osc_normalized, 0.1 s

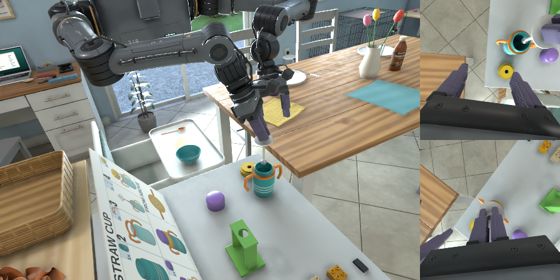R 548 157 225, 27 30 -91, 74 -68 0, 10. L 464 250 212, 31 -3 -95, -10 -100 0, 80. Camera 1080 -197 651, -78 28 -56, 40 91 -10

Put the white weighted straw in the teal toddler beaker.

[0.000, 0.000, -0.053, 0.000, 0.000, 0.000, 1.00, 0.000, 0.000, 0.000, 0.000, 0.000, 0.000, -0.71]
